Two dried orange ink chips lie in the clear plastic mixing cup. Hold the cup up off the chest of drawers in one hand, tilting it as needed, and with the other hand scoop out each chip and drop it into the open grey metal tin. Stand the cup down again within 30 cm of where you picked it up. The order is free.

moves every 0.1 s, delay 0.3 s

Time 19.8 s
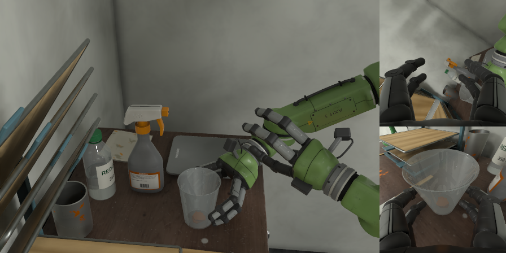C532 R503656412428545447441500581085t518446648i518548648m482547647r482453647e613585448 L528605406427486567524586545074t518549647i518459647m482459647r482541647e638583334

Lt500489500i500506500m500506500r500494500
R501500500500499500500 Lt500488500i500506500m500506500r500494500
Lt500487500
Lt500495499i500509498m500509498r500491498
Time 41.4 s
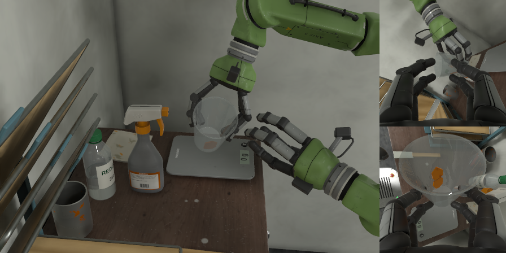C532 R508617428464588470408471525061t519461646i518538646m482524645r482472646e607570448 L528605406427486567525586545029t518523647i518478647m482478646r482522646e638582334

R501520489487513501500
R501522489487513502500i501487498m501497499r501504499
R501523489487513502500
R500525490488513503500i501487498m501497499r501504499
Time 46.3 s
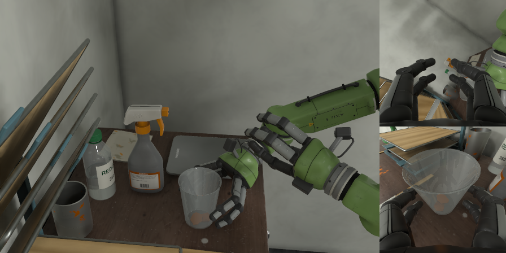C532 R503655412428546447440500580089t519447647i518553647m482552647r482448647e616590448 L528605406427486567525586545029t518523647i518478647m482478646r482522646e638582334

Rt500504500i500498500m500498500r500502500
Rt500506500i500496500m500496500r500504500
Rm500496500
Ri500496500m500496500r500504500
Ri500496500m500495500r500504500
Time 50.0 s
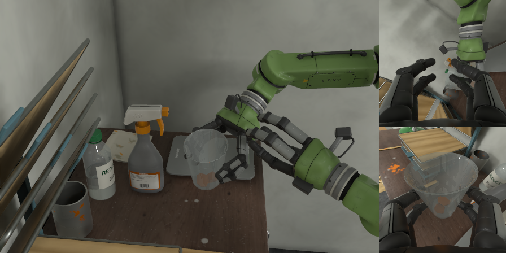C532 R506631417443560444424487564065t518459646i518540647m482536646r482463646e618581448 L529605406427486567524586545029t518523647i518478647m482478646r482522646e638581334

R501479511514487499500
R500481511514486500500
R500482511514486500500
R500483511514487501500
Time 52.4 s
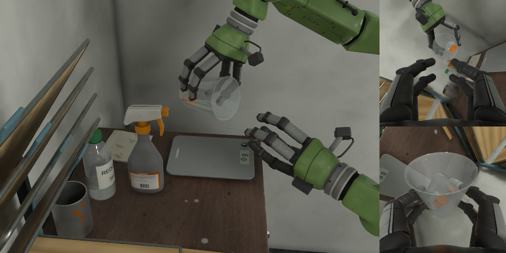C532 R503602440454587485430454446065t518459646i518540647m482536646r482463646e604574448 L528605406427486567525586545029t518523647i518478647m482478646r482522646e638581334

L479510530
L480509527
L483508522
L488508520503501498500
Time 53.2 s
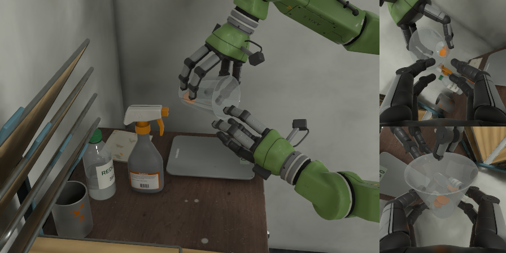C532 R503602440453587485432453444065t518459646i518540647m482536646r482463646e605574448 L514612425427485567526584548029t518523647i518478647m482478646r482522646e618590340

R503495498507499506500 L498501505506501505500
R504495497509500508500 L500500502506500506500
R504495496509501509500 L500500501505500505500
R504494496508500509500 L500500501504500504500
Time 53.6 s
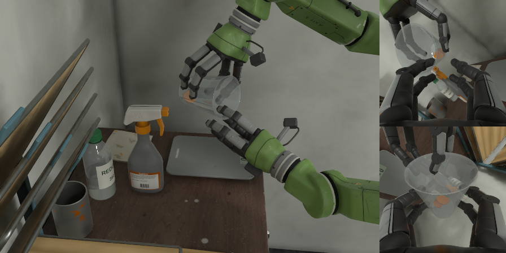C532 R503601440450586487434453442065t518459646i518540647m482536646r482463646e606575448 L512615430428479566528578556029t518523647i518478647m482478646r482522646e611592345

R504495497507500508500 L500499500503500504500
R503497499504500505500 L500499500502500502500
hold
hold
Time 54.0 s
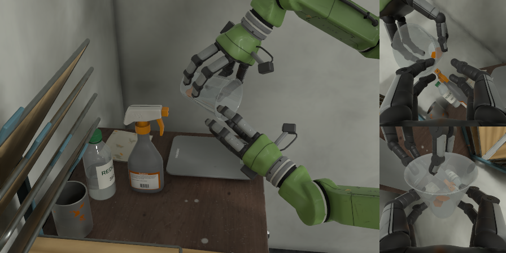C532 R504599438439580497440452436065t518459646i518540647m482536646r482463646e612577448 L512614431430469564522576561029t518523647i518478647m482478646r482522646e606593348

hold
hold
R500501500497500497500 L502499499499500499500
R499503501494501493500 L502499499498500498500
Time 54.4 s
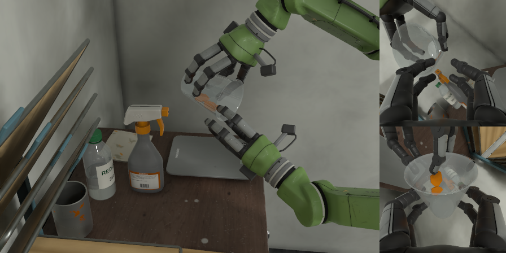C532 R504598438437578499441452435065t518459646i518540647m482536646r482463646e615578448 L511614431430468564522575562029t518523647i518478647m482478646r482522646e605594349

R498503502493501492500 L502499499497500497500
R499503502493500493500 L502500498497500497500
R500501501495500496500
hold
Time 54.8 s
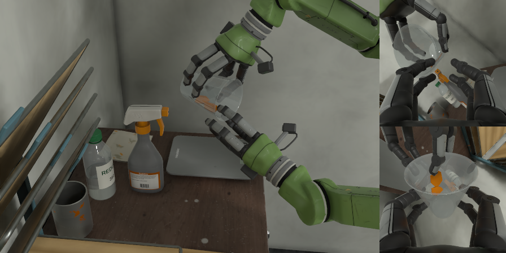C532 R504599439442582495437452439065t518459646i518540647m482536646r482463646e612577448 L512614431429470564523576561029t518523647i518478647m482478646r482522646e606593348

L501499500
hold
hold
hold
L495496500496499503500
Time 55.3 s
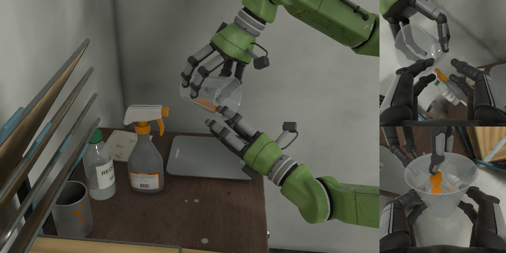C532 R503600439447584490435452441065t518459646i518540647m482536646r482463646e609576448 L512614430429473565525577559029t518523647i518478647m482478646r482522646e608593347

L488492501492499505500
L486489502492499506500
L487490501492498506500
L492494501
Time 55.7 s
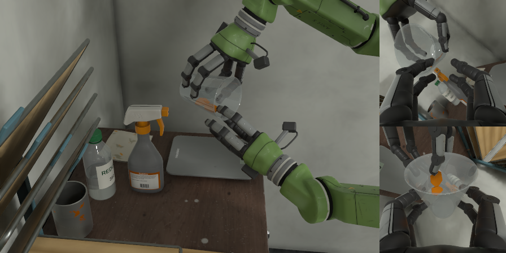C532 R504600439447584491435452441065t518459646i518540647m482536646r482463646e609576448 L511614430429474565523578558029t518523647i518478647m482478646r482522646e608593347

R501499500 L498498500
hold
hold
Lt500497500i500503500m500502500r500498500
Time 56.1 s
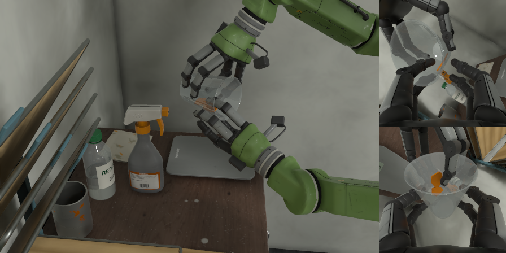C532 R503600439447584491435452441065t518459646i518540647m482536646r482463646e609576448 L505610431429475566516586549029t518523647i518478647m482478646r482522646e606593349

Lt500495500i500506500m500504500r500496500
Lt500495500
Lt500495500i500506500m500504500r500496500
Lt500495500i500506500m500504500r500496500
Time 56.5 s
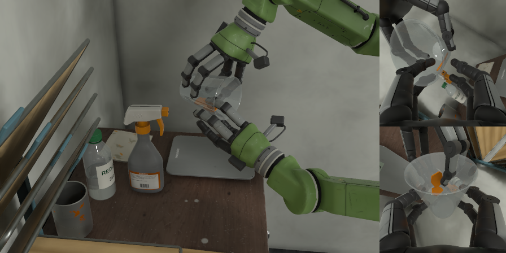C532 R504600439447584491435452441065t518459646i518540647m482536646r482463646e609576448 L505610431429476566517585549028t518522647i518478647m482478646r482522646e606593349

Lt500495500i500506500m500504500r500496500
Lt500500499i500506500m500504501r500496501
Lt500501499i500506499m500504500r500496500
Lt500501500i500501500m500505500r500495500
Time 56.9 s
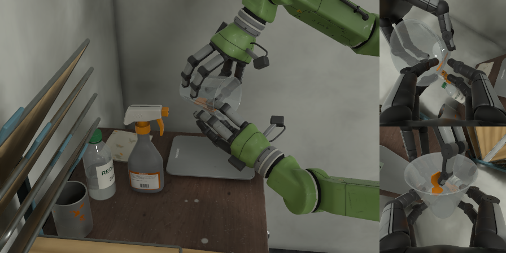C532 R503600439447584491435452441065t518459646i518540647m482536646r482463646e609576448 L505611431429476566517585549014t518516647i518485647m482483646r482517646e606593349

Lm500506500r500494500
Lm500505500r500495500
Lm500505500r500495500
Lt500498499i500504499m500502499r500498499
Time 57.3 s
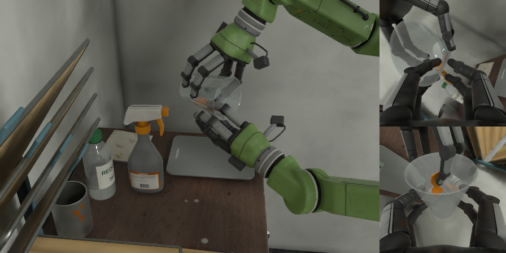C532 R503600439447584491435452441065t518459646i518540647m482536646r482463646e609576448 L505610431429476566517585549011t518516647i518490647m482488647r482512647e606593349

Lt500497499i500505498m500502499r500498499
Lt500497499m500502499r500498499
Lt500497499m500502499r500498499
hold
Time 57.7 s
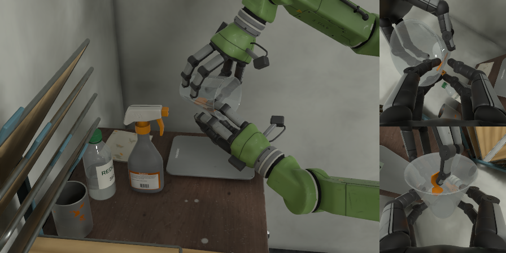C532 R503600439447584491435452441065t518459646i518540647m482536646r482463646e609576448 L505611431429476566517585549011t518516647i518489647m482493647r482507647e606593349

hold
hold
hold
hold
hold
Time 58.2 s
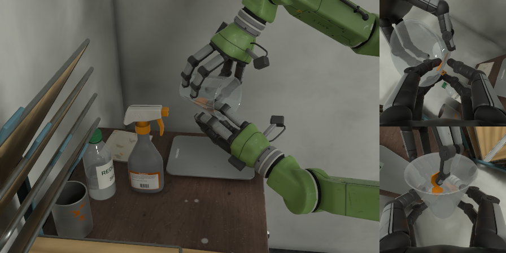C532 R503600439447584491435452441065t518459646i518540647m482536646r482463646e609576448 L505610431429476566517585549009t518515647i518490647m482493646r482507646e606593349

hold
hold
hold
hold
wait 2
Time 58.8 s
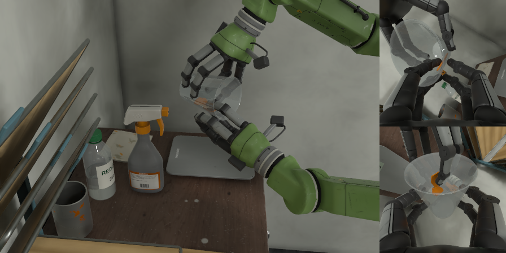C532 R503600439447584491435452441065t518459646i518540647m482536646r482463646e609576448 L505610431429476566517585549009t518515647i518490647m482493646r482507646e606593349

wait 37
L505499496
L508499493
L509500492
L509500492
L506499495i500503499
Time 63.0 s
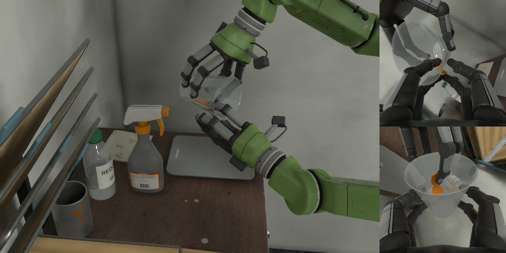C532 R503600439447584491435452441065t518459646i518540647m482536646r482463646e609576448 L506611430429476566517586549009t518515647i518490647m482493646r482507646e607592348

hold
hold
hold
hold
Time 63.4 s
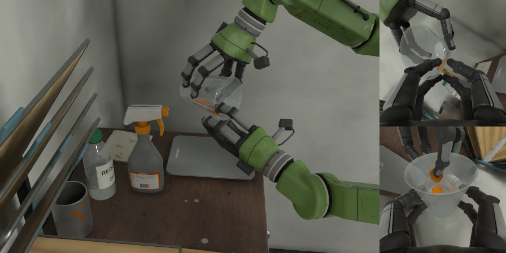C532 R504600439447584491435452441065t518459646i518540647m482536646r482463646e609576448 L509610428429476566517586549008t518515646i518491647m482493646r482507646e610592346

hold
hold
hold
hold
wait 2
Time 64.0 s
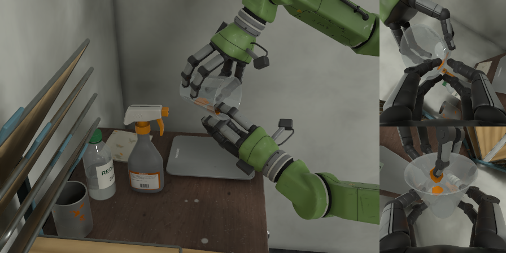C532 R503600439447584491435452441065t518459646i518540647m482536646r482463646e609576448 L509610428429476566517586549008t518515646i518491647m482493646r482507646e610592346

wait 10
Lt500499500i500501500m500501500r500499500
Lt500501500i500499500m500499500r500501500
hold
Lt500502500i500498500m500498500r500502500
Lt500502500i500497500m500497500r500503500
Lt500503500i500496500m500496500r500504500
Lt500502500i500494500m500492500r500508500
Lt500499500
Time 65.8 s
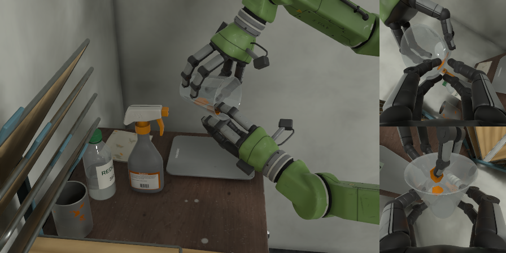C532 R503600439447584491435452441065t518459646i518540647m482536646r482463646e609576448 L509610428429476566517585549011t518517647i518489647m482492646r482508646e610592346

hold
hold
hold
hold
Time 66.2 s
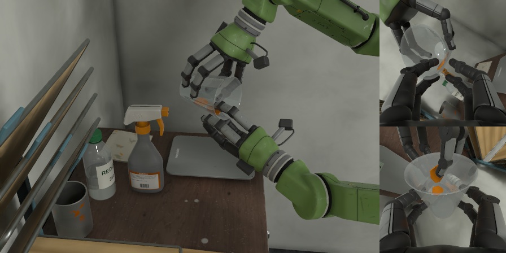C532 R503600439447584491435452441065t518459646i518540647m482536646r482463646e609576448 L509610428429476566517585549019t518519647i518484647m482485646r482515646e610592346

L499499501499501501500
L496499503498501502500
L493499505498500503500
L492500506498500503500
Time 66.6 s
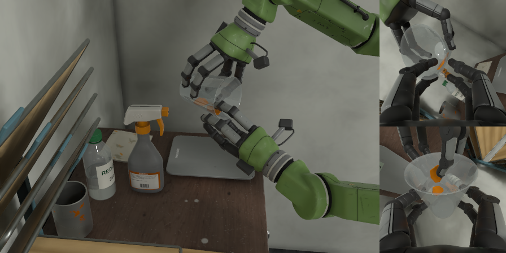C532 R503600439447584491435452441065t518459646i518540647m482536646r482463646e609576448 L509610428429476566517585549019t518517647i518483647m482483646r482517646e610592346

L495499504498500502500
L499499501
L501499500
hold
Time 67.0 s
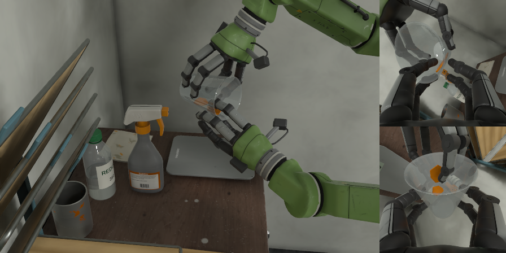C532 R503600439447584491435452441065t518459646i518540647m482536646r482463646e609576448 L506610430431475568514587547019t518517647i518483647m482483646r482517646e606593348

Lt500499500i500501500
Lt500495500i500506500m500504500r500496500
Lt500495500
R501500500 Lt500499500i500506500m500505500r500495500
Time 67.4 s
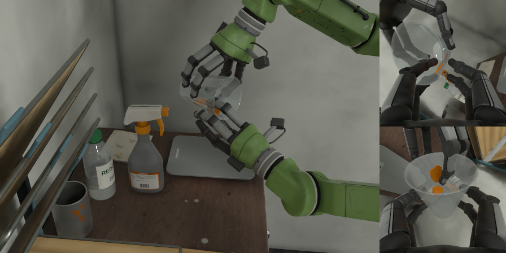C532 R504600439447584491435452441065t518459646i518540647m482536646r482463646e609576448 L505610430431475568513588546019t518517647i518483647m482483646r482517646e606593349

Li500506499m500505500r500495500
Lt500501499i500506499m500505500r500495500
Li500501499m500505500r500495500
Lm500505500r500495500
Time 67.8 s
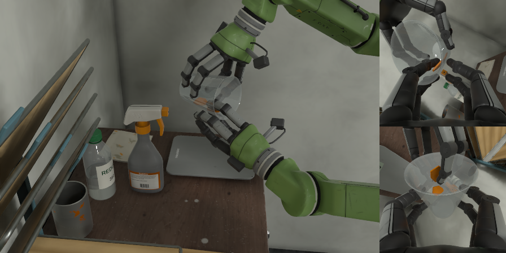C532 R503600439447584491435452441065t518459646i518540647m482536646r482463646e609576448 L505610430431475568513588546011t518515647i518488647m482487646r482513646e606593349

Lm500505500r500495500
Lt500497499i500505498m500502498r500498498
Li500505499m500502498r500498498
Lt500497499i500505499m500502498r500498498
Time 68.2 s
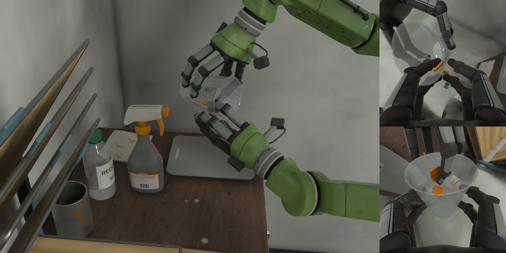C532 R503600439447584491435452441065t518459646i518540647m482536646r482463646e609576448 L505610430431475568513588546011t518517647i518490647m482492647r482508647e606593349

Lt500497499
hold
hold
hold
hold
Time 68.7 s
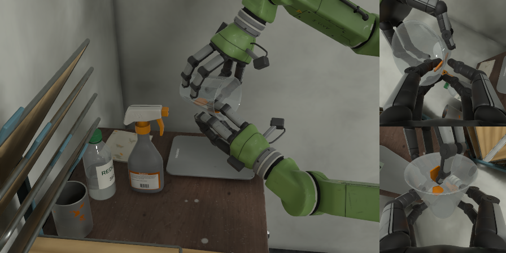C532 R503600439447584491435452441065t518459646i518540647m482536646r482463646e609576448 L505610430431475568513588546009t518516646i518491647m482493646r482507646e606593349

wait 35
Li500505498
hold
hold
hold
hold
hold
hold
hold
L503500498
L505501497
L506501495
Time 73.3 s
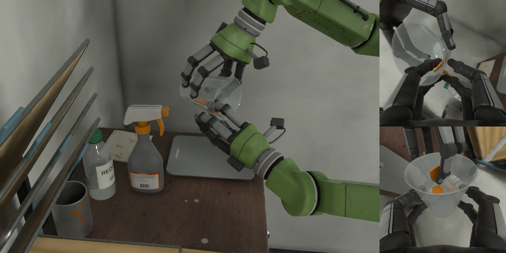C532 R503600439447584491435452441065t518459646i518540647m482536646r482463646e609576448 L505610430431475568513588546009t518516646i518491646m482493646r482507646e606593349

L507500493
L508500493
L508500493
L506500494t500498500
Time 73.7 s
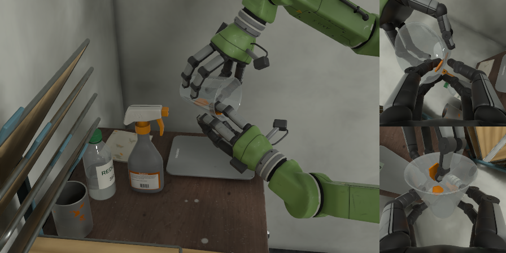C532 R504600439447584491435452441065t518459646i518540647m482536646r482463646e609576448 L507611429431475568513588546008t518516646i518491647m482493646r482507646e607592348

L505500495
hold
hold
hold
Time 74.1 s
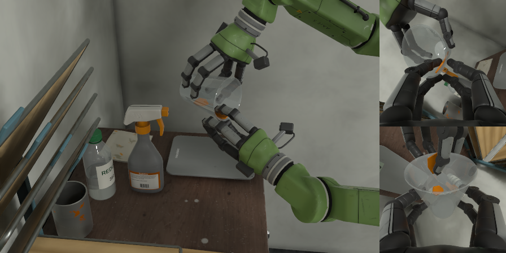C532 R504600439447584491435452441065t518459646i518540647m482536646r482463646e609576448 L509611427431475568513588546008t518515646i518492647m482493646r482507646e610592346

hold
hold
hold
hold
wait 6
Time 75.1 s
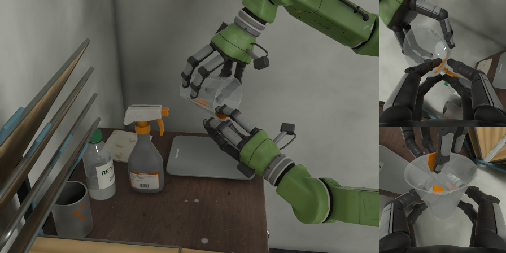C532 R503600439447584491435452441065t518459646i518540647m482536646r482463646e609576448 L509611426431475568513588546008t518515647i518492646m482493646r482507646e611592346

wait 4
Li499505498
Li499505498
Li499505498
Li500503499
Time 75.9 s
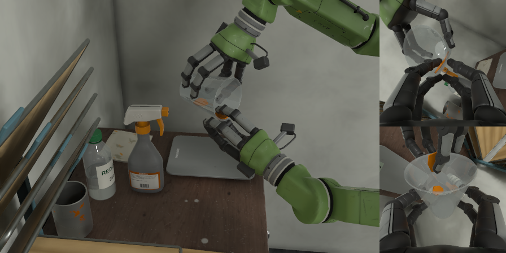C532 R503600439447584491435452441065t518459646i518540647m482536646r482463646e609576448 L509611426431475568513588546008t518515647i518492646m482493646r482507646e611592346

Lt500499500i500501500m500501500r500499500
Lt500501500i500499500m500499500r500501500
Lt500502500i500499500m500498500r500502500
Lt500503500i500498500m500498500r500502500
Lt500503500i500498500m500497500r500503500
Li500497499m500497500r500503500
Lt500499500
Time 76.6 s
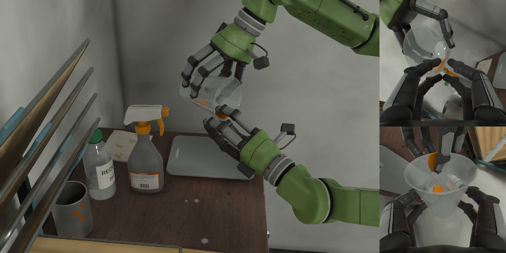C532 R503600439447584491435452441065t518459646i518540647m482536646r482463646e609576448 L510611426431475568513588546011t518517647i518490647m482492646r482508646e611592346

hold
Lt500498500i500496500m500495500r500505500
hold
L502499499
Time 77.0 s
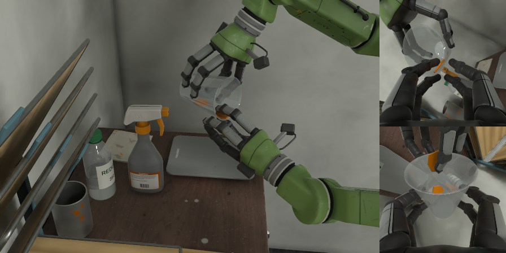C532 R503600439447584491435452441065t518459646i518540647m482536646r482463646e609576448 L510611426431475568513588546015t518518647i518487646m482489646r482511646e611592346

Lm500498501r500502501
L502500498500501500500
L503500497
L503500497500501501500
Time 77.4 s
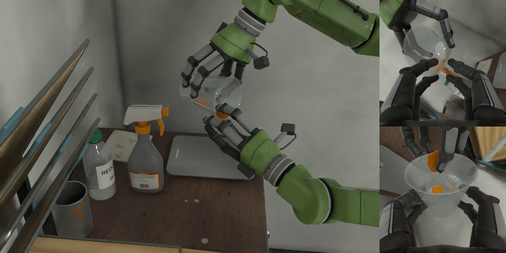C532 R503600439447584491435452441065t518459646i518540647m482536646r482463646e609576448 L510611426431475568513588546017t518517647i518483646m482485646r482515646e611592346

L503499497
L502500498500500501500
hold
hold
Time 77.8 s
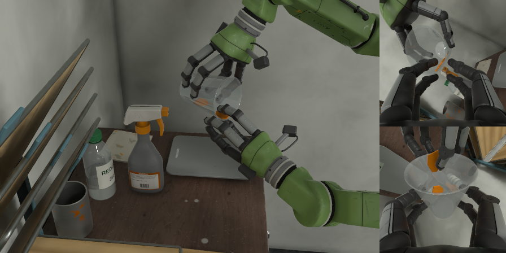C532 R503600439447584491435452441065t518459646i518540647m482536646r482463646e609576448 L510611425432475569513588545017t518517647i518483646m482484647r482516647e611592345

L502499500t500499500m500501500r500499500
Lt500494500i500504500m500506500r500494500
hold
Lt500494500i500505500m500506500r500494500
Lt500500499i500505500m500506499r500494499
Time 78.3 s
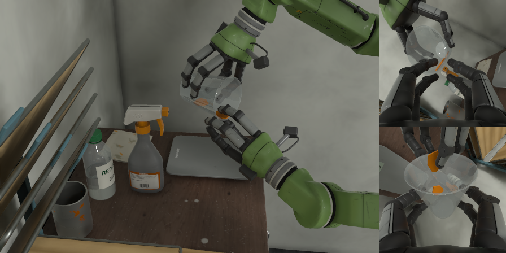C532 R503600439447584491435452441065t518459646i518540647m482536646r482463646e609576448 L511611425432474569513588545017t518516647i518483646m482484647r482516647e612592345

Lt500501499i500501500m500506500r500494500
Lt500497499i500502499m500502499r500498499
Lt500494499i500503499m500502499r500498499
L501499499500500501500i500503499m500502498r500498498
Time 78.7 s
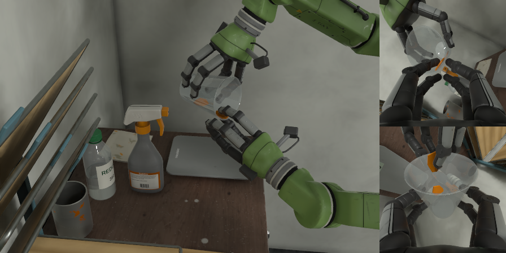C532 R503600439447584491435452441065t518459646i518540647m482536646r482463646e609576448 L511611425432474569513588545009t518513647i518487647m482492647r482508647e612592345

hold
hold
L501500500i500504498
hold
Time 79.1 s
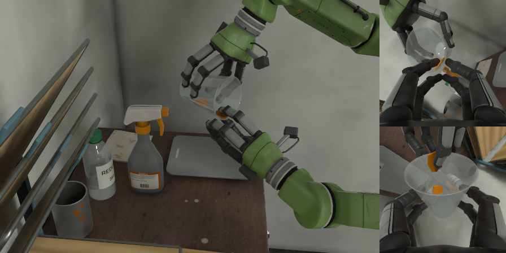C532 R503600439447584491435452441065t518459646i518540647m482536646r482463646e609576448 L511611425432474569512588545008t518511647i518487647m482493646r482507646e612592345

hold
L503500498
L504500496
L505500495i500504499
L507500494
L507500494
